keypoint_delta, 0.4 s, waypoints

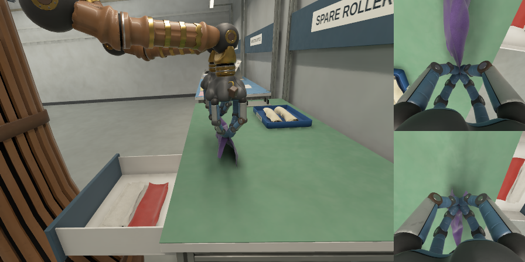R 82 240 620, 0 100 -6, -74 4 67, 4, tips 0 -12 176, 10 -1 174, 2 11 175, -13 0 176. L 73 239 857, 0 100 5, -64 4 -77, 4, tips 0 14 176, 12 0 175, 0 -9 173, -10 1 174. Base. Camera 1186, -2 34 94, 100 7 0

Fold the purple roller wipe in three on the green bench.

R500487500496500502503500496t500506496i491501494m498489494r513501492 L500487500503500503498501496t500493496i490500494m500508496r510499495 B500500500
